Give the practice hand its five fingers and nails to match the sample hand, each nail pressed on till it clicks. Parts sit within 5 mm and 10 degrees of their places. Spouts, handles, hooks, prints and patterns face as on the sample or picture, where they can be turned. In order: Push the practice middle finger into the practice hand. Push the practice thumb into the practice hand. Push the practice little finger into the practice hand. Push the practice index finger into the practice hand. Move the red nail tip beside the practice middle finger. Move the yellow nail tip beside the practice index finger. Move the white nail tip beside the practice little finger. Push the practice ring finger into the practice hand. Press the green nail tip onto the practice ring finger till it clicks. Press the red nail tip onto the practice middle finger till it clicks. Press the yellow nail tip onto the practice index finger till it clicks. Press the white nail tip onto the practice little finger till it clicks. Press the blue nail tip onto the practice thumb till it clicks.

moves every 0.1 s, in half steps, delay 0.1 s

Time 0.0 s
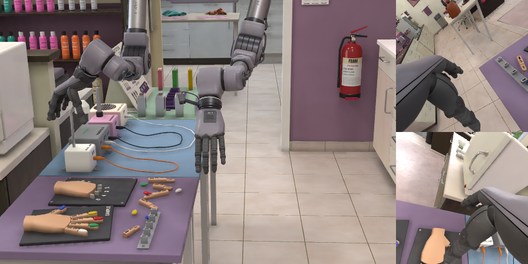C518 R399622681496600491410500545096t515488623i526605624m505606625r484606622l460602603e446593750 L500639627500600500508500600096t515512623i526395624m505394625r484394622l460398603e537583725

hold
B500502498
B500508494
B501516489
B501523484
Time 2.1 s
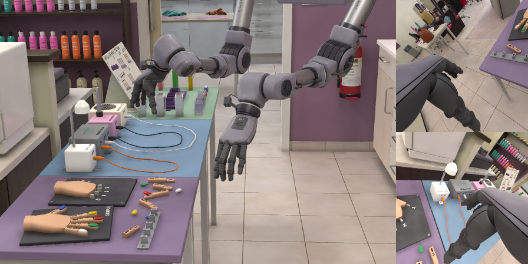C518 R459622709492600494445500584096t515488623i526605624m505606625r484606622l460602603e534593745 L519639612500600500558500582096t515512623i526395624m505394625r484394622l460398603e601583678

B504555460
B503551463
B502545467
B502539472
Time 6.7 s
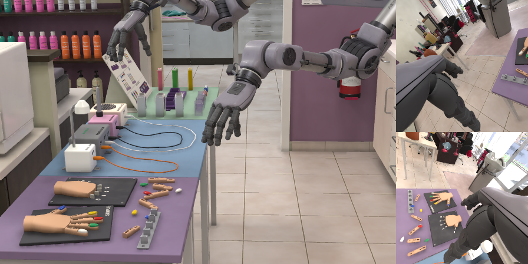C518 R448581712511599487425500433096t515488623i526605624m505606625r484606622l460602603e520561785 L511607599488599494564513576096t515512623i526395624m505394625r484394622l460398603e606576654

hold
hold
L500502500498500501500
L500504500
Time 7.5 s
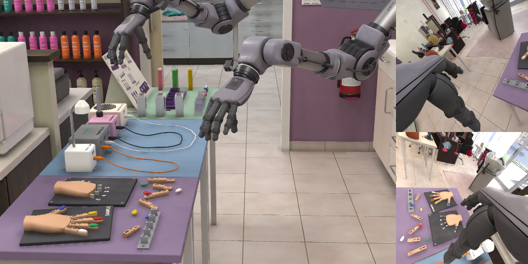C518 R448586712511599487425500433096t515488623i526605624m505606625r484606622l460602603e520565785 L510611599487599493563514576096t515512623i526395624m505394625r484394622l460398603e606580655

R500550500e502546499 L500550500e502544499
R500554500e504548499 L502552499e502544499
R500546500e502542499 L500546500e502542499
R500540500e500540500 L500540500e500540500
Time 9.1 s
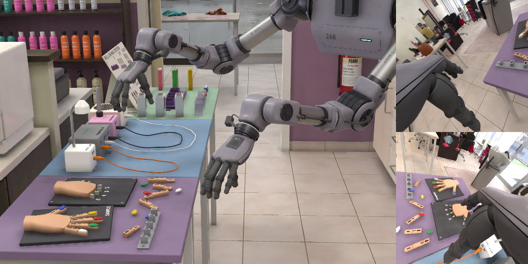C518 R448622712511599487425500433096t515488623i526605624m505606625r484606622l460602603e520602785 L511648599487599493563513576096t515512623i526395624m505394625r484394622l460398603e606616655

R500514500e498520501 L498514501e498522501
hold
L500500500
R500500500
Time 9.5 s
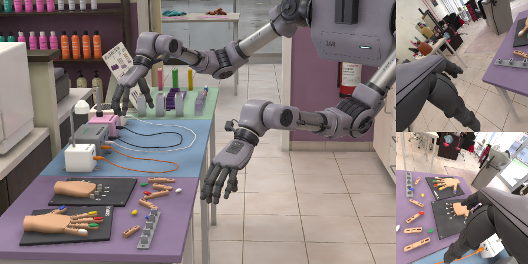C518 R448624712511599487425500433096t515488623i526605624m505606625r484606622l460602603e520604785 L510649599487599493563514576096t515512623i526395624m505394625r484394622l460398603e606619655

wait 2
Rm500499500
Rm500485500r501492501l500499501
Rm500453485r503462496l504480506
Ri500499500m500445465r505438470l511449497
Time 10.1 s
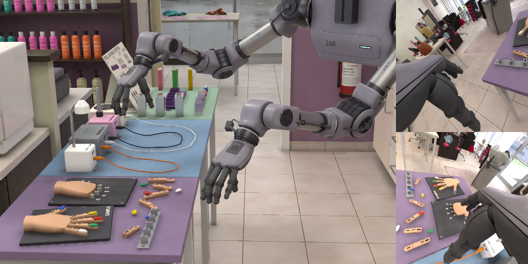C518 R448624712511599487425500433092t515488623i526605624m505585623r485592623l462596606e520604785 L510650599487599493563514576096t515512623i526395624m505394625r484394622l460398603e606619655

Rm500459453r504448450l512439470
Rm500483465r501474455l507461452
Rr500496474l502487464
Rm500499495r500500491
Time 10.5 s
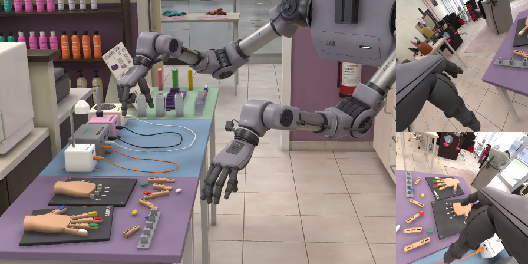C518 R448624712511599487425500433071t515488623i526604624m505544576r489539571l473537565e520604785 L510650599487599493563514576096t515512623i526395624m505394625r484394622l460398603e606619655

Rr500501496l500500495
R502504499500506500500t500503501i499492501r500500498l500501496
R504512499499518498500t500507501i499489501
R510522497497534497500t500509501i499488501
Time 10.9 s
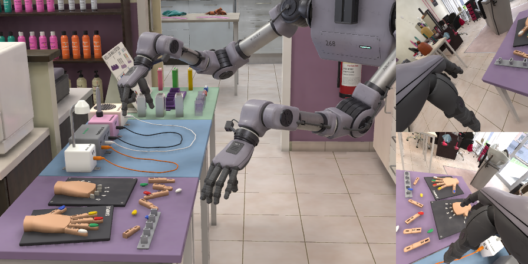C518 R448625712511599487421500438064t515491624i525597625m505544575r489540566l473538559e521605785 L510650599487599493563514576096t515512623i526395624m505394625r484394622l460398603e606619655

R515532495494550495500t500510500i499490500
R519542494494564494500t500510500i499490500
R520546491492572494500t500511500i499489500
R522548491492576494500t500511500i499489500
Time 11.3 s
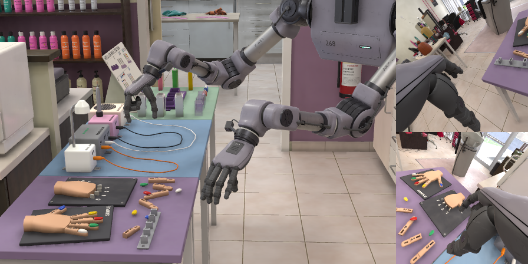C518 R452633711506597477402502479044t515504624i524583626m505544575r489540566l473538559e529617779 L510650599487599493563513576096t515512623i526395624m505394625r484394622l460398603e606619655

R522548491492574496500t500511500i499489500
R522548491491574499500t500511500i499489500
R524548490489576499500t500510500i500495500
R524550488492574501500t500508500i500495500
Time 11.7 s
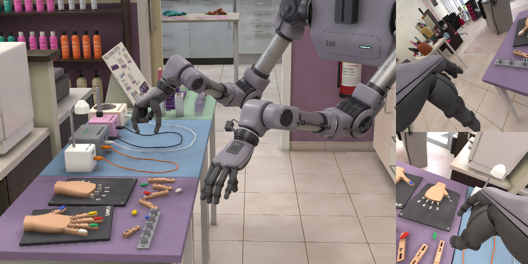C518 R456643709493595469406504534024t515518624i523571626m505544575r489540566l473538559e543630761 L511650599487599493563514576096t515512623i526395624m505394625r484394622l460398603e606619655

R523550486492576501500t499500500i500498500
R522548484490574503500t500508499i499487497m500500498r500500499l500500499
R523548486491576505500t499500500i500499500m500500499r500501500l500500501
R523548486494576506500t500503500r500500501l500500501
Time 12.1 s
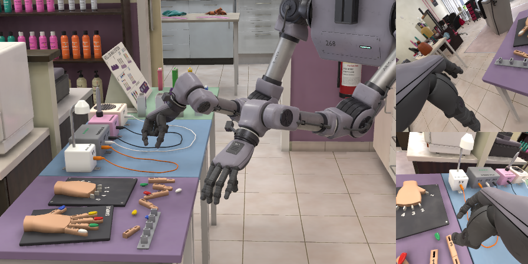C518 R461654706474592472440507580014t515524624i522562624m505544573r489540566l473538559e553635742 L510650599487599493563514576096t515512623i526395624m505394625r484394622l460398603e606619655

R522546483494574508500t500501500m500500501r500500501
R521548481494576508500
R520548483496574508500
R518548484497572509500
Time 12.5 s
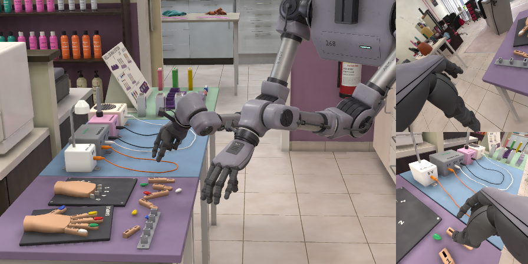C518 R465664703456589489492509599016t515524624i522568626m505544574r489540567l473538560e555632727 L511650599487599493563514576096t515512623i526395624m505394625r484394622l460398603e606619655

R515544487497564509500
R512542490498552507500
R506538494499532504500
R503528497501516502500
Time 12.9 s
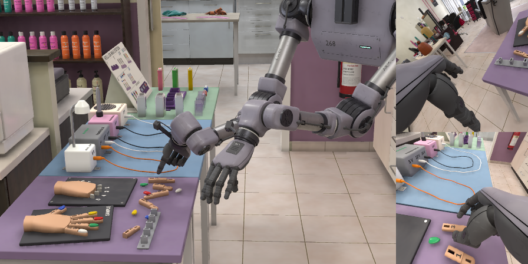C518 R467674701450586506529510595016t515524624i522568626m505544574r489540567l473538560e550627718 L510650599487599493563514576096t515512623i526395624m505394625r484394622l460398603e606619655

R502514499
hold
hold
hold
R499510504497502499500
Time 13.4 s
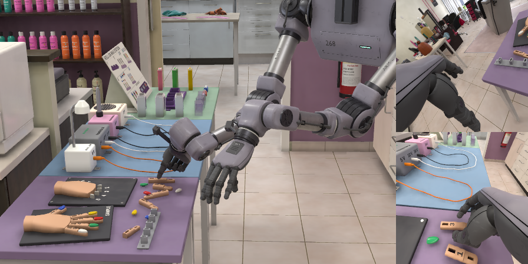C518 R467675701450586507531510594016t515524624i522568626m505544574r489540567l473538560e549626717 L510650599487599493563514576096t515512623i526395624m505394625r484394622l460398603e606619655

R499522509
R499526509
R499522504
R500512500
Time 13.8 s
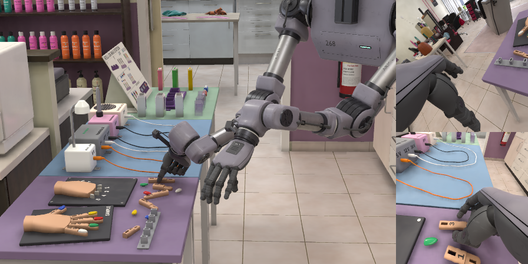C518 R467680702451587507532511594016t515524624i522568626m505544574r489540567l473538560e549626718 L510650599487599493563514576096t515512623i526395624m505394625r484394622l460398603e606619655

hold
R500500500
hold
Rt500501500i500498500
Rt500504500i499495500
Ri499495500
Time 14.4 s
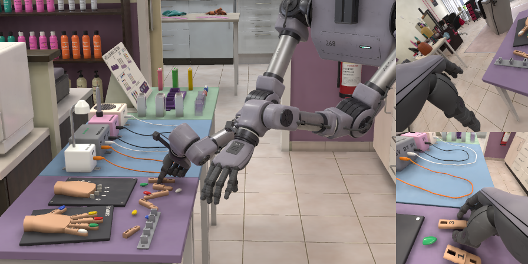C518 R467681702451587507532511594015t515525624i522567626m505544574r489540567l473538560e549626718 L510650599487599493563514576096t515512623i526395624m505394625r484394622l460398603e606619655

Rt500504501i499494500
Rt500503501i499494500
Rt500504500i499494500
Rt500506500i499494500
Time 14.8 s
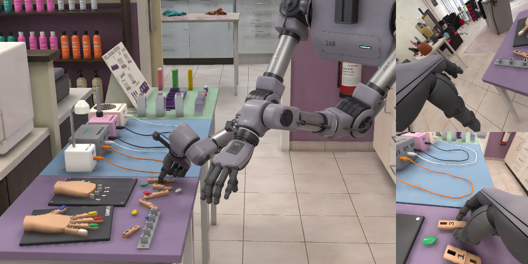C518 R467681702451587507532511594007t515529625i522560626m505544574r489540567l473538560e549626718 L510650599487599493563514576096t515512623i526395624m505394625r484394622l460398603e606619655

Rt501505498i500496498r500500499l500500499
Rt501510497i499491496m500500498r500500497l500500498
Rt502514495i499487494m500500497l500500497
R500498500m500500497r500500497
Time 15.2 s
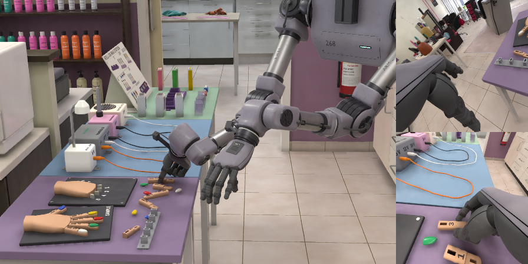C518 R467681702451587507532511594005t514531624i521558626m505544573r489540565l473538558e549626718 L510650599487599493563514576096t515512623i526395624m505394625r484394622l460398603e606619655

R500480500i499487495m500500497r500500497l500500498
R499460498m500500497r500500497l500500498
R498446494m500500497r500500497l500500498
R496440489
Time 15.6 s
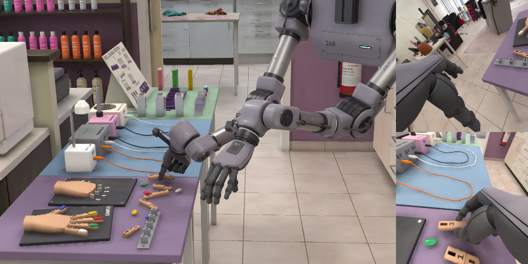C518 R467675702451587507532511594004t514531624i521558626m505544569r489540561l473538556e549626718 L510650599487599493563514576096t515512623i526395624m505394625r484394622l460398603e606619655

R495454477m500500497r500501497l500501498
R495472470500498500500
R497490478m500500497r500501498l500501498
hold
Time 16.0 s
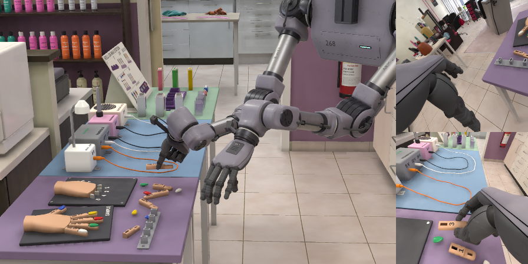C518 R466666697451587506531511594004t514531624i521558626m505544566r488541558l473539553e548624714 L510650599487599493563514576096t515512623i526395624m505394625r484394622l460398603e606619655

R500500500m500501498r500501498l500501498
hold
B501499500
B508496500
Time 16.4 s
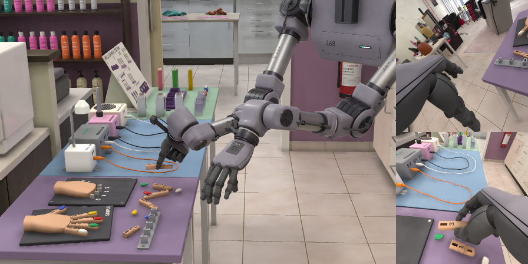C518 R466666697451587506531511594005t514531624i521558626m505545564r488542556l472540551e548624714 L510650599487599493563514576096t515512623i526395624m505394625r484394622l460398603e606619655

B520491501
B533486502
B544481502
B551479502
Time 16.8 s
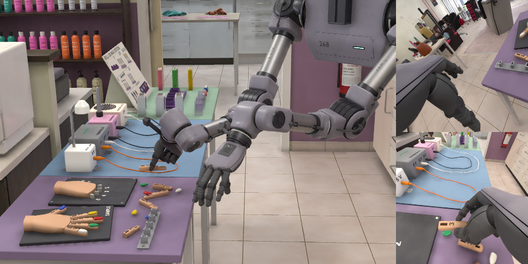C518 R456666692450587506531511594005t514531624i521558626m505545564r488542556l472540551e535624709 L501650595487599493563514576096t515512623i526395624m505394625r484394622l460398603e593619650

B552478502
B549479502
B540483501
Rt504513497i499486495m500500499r500501500 B529487501
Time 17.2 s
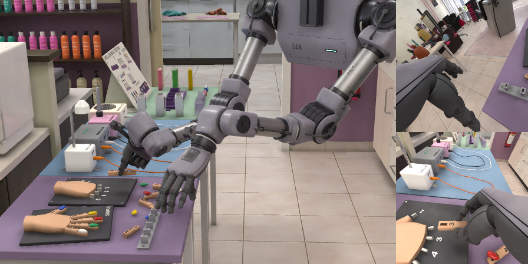C518 R433666682450587506530511595005t514531624i521558626m505545564r488542556l472540551e513624700 L478649585487599493563514577096t515512623i526395624m505394625r484394622l460398603e572619641

B515493501
hold
hold
hold
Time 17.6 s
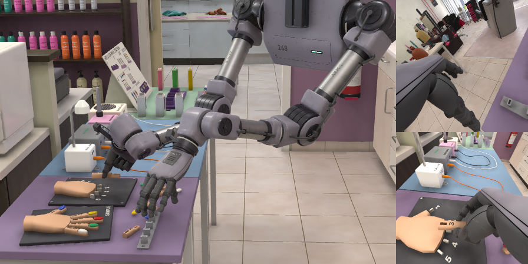C518 R427666680451587506530511595005t515531624i521558626m505545563r488543556l472540551e509624699 L473650582488599493562513577096t515512623i526395624m505394625r484394622l460398603e568619639

hold
hold
hold
R503502501
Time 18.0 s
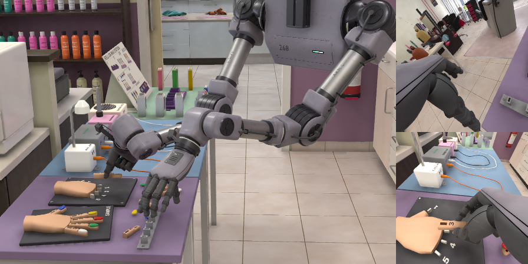C518 R428666680450587505530511595005t515531624i521558626m505545563r488543556l472540551e510624699 L473650583487599493562514577096t515512623i526395624m505394625r484394622l460398603e568619640

R501512504
R502524506
R504532505
R503530503
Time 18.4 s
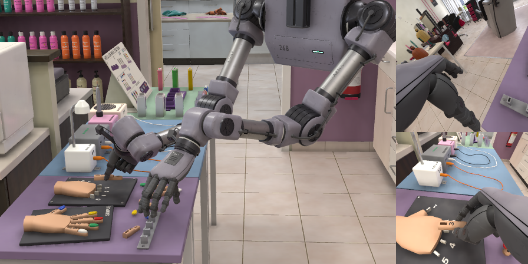C518 R428670681450587506530511595005t515531624i521558626m505545563r488543556l472540551e510624699 L473650583487599493562514577096t515512623i526395624m505394625r484394622l460398603e568619640

R500516500
R500504500
R500500500
hold
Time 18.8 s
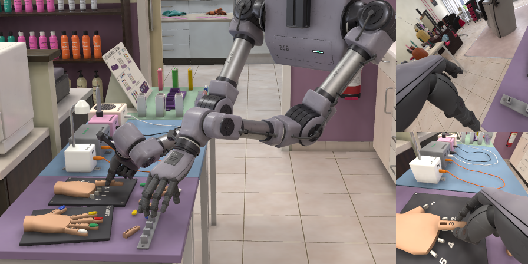C518 R428673681450587506530511595005t515531624i521558626m505545563r488543556l472540551e510624699 L473650583487599493562514577096t515512623i526395624m505394625r484394622l460398603e568619640

hold
hold
R499504498502502499500
R497508499504502501500
R497508499
